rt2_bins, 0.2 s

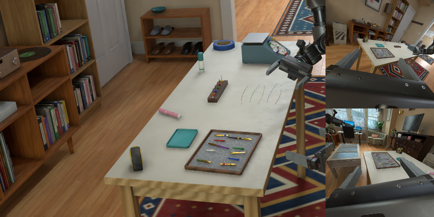R 230 -455 150, 91 41 -9, 42 -85 33, 110. L 589 116 241, 14 -98 -11, -98 -16 13, 110. Camera 1342 1045 878, -36 -85 -40, -89 43 -12

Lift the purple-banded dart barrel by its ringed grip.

0 128 128 128 128 128 128 0 128 128 128 128 128 128 0
